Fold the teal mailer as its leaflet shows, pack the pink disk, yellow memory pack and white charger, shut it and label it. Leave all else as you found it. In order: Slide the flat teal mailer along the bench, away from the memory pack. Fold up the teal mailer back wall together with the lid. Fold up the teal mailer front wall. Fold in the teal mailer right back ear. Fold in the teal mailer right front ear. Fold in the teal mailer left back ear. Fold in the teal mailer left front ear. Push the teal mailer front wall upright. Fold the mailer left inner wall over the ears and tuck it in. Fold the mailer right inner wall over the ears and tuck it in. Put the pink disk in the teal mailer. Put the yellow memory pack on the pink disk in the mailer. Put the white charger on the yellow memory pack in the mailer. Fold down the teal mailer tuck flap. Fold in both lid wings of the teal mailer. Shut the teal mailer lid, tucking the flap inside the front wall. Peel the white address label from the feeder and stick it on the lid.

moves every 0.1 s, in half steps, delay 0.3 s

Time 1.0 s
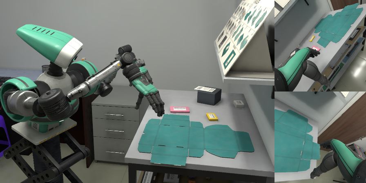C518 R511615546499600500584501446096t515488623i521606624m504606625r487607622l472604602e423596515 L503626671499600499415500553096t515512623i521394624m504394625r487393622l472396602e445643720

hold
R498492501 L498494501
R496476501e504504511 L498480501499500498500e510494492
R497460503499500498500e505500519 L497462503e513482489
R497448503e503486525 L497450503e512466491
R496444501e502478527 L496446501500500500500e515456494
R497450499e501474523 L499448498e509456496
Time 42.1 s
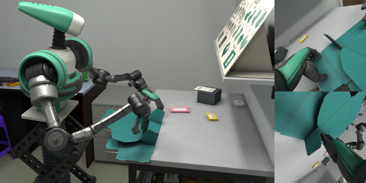C518 R524641563583546530448548571030t556604574i527643597m504654602r483645597l461620589e425634514 L519655638497599489406502535062t515491624i521415625m504414625r488414621l472412609e444626716

hold
Ri518484511
hold
hold
Ri518485511 Lt496506500
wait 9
Lt495507500
Lt495507499
hold
Ri517485511
Lm501499501
hold
hold
Lt496507500
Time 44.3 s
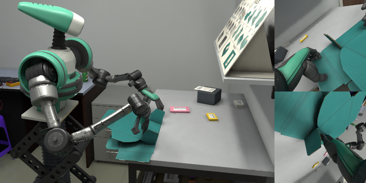C518 R524641563583546530448548571030t556604574i527643597m504654602r483645597l461620589e425634514 L519655638498599489406502535062t515492624i521415625m504414625r488414621l472412609e444626716

hold
hold
hold
Lt496507499m500499500
hold
hold
hold
Lt496506500
hold
Lt496505500
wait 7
Lm499500500
Lt496505500
hold
Ri517486511
hold
Lm500500501
hold
hold
R535510495500486506500i517486510
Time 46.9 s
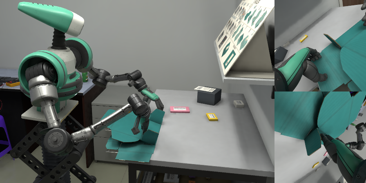C518 R525641563583546530448548571030t556604574i527644597m504654602r483645597l461620589e425634514 L519655638497599489406502535062t515492624i521415625m504414625r488414621l472412609e444626716

R555504498512472519500
R552490497522474517500i514488508 Lm501501500
R532476489530484510500i511490506
R510462481535498501500i506493505 Lt494502500
R499454475539510495500i502496503 Lt493501500
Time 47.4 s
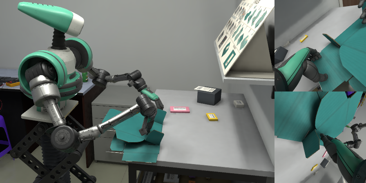C518 R529641564575552541437538568027t556604575i533638602m504654602r483645597l461620589e434631516 L519655638498599488406502535063t516493624i521415625m504414626r488414621l472412609e444626716

R500454468536520492500i498501499 Lm500499501
R511458463531526492500i494507495 Lt493500500
R527470464527524492500i491511492 Lm500499501
R540482469523518493500i491510492
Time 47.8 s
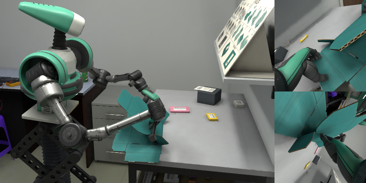C518 R532633561571542556433517573023t556604575i543629608m504654602r483645597l461620589e438630518 L519656638497599489406501535064t517494624i521415625m504415625r488414621l472412609e444626716

R552496473518514497500i493508493 Lt493500499
R558508477512512504500i493504496 Lm501499500
R559518481510510513500 Lt492499499
R553524488508508520500i496501499
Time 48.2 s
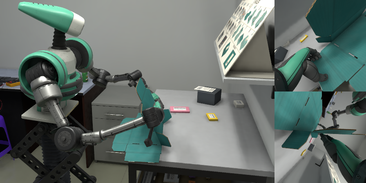C518 R537626553582527550447503585028t556604575i534639601m504654602r483645597l461620588e435633520 L519655638497599489406502535064t516493625i521415625m504415625r488414621l472412609e444626716

R534516493504506516500
Lt492498500
R503502501 Lm500499501
hold
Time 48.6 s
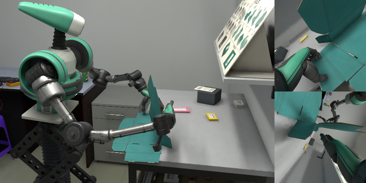C518 R549629548583530547453492588030t556604575i527643597m504654602r483645597l461620588e444628522 L519656638497599489406501534064t516493624i521415625m504414625r488414621l472412609e444626716

R504502494 Lt492497500
R514500460497494499500 Lm500500501
R520498425496492500500
R499496406495508509500
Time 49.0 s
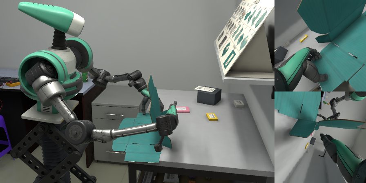C518 R550630548583532546455490589030t556604575i526643597m504654602r483645597l461620588e445627522 L519656638497599489406501534064t516493624i521415625m504414625r488414621l472412609e444626716

R472500401492528518500 Lt491497500
R452502401490538523500
R448502400489542526500 Lt491496500
R449502402489544526500
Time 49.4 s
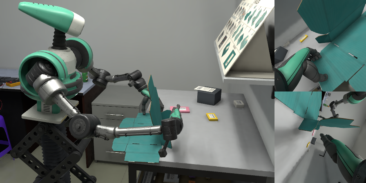C518 R551629534582534545455492589030t556604575i526643597m504654602r483645597l460621588e448620518 L519655638497599489406501534064t516493624i521415625m504414625r488414621l472412609e444626716

R451504408489544526500e427496451 L501516504t492496499
R451502431496540529500 L501500504500496500500
R450498461508536531500 L499480503499494498500m500501501
R448496495519534531500 L493464498499506496500t502500500m500501500
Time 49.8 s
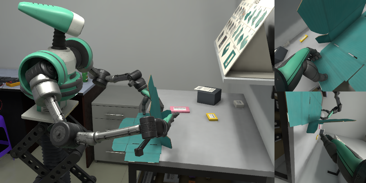C518 R539630508583554512489494599030t556604575i526643597m504654602r483645597l460621588e428624505 L519655638497599489406501534063t515492625i521415625m504414625r488414621l472412609e444626716

R447494519526534533500 L488458498500522496500t506503501
R446494528529532536500 L480462499502538495500t507503500m500500499
R447494529531532535500 L478466500503550492500
R449496529531532535500 L477468501503554492500t502501500
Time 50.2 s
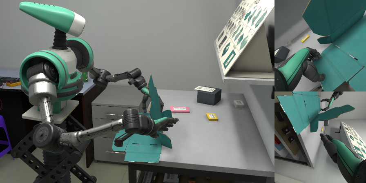C518 R527631501569572496518488598030t556604575i526643597m504654602r483645597l461621588e417624500 L518650638498599489407502536059t509489624i521415625m504415626r488414621l472412609e445624717

R448496527531532535500 L477468501503556492500
R448496527532532532500 L477468501503556492500
R446496528532532532500 L477466501503554492500
R446496526531532535500 L477468501504554494500
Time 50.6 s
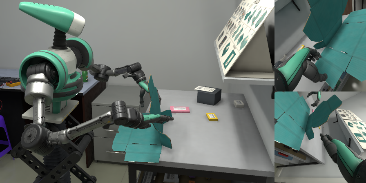C518 R516630507550587499543477587030t556604575i526643597m504654602r483645597l461621588e410624499 L514644638500600491423505563062t515492624i521415625m504415625r488414621l472412609e445619722

R451498523528530534500 L478470500504552494500
R471500514519518521500 L487482499500534496500
R491500504507506508500
hold
